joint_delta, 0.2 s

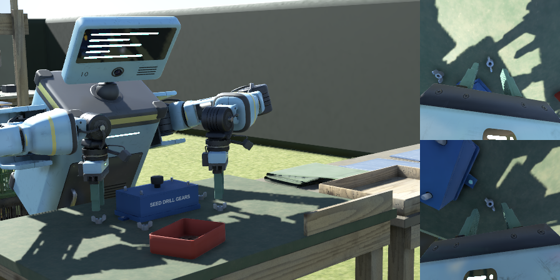R joints 129 51 -87 136 100 -93 39, 360 -188 54, -1 1 -100, 73 -69 -1, 50. L joints 137 32 -100 104 101 -85 114, 498 125 53, 0 0 -100, 68 -73 0, 50. Torso joints 320. Base. Camera 1896 -1137 490, -74 65 -15, 66 75 -2

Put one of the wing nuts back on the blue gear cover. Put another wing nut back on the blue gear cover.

R490503469505466523498500 L482501490504480517503500 T498 B500500500
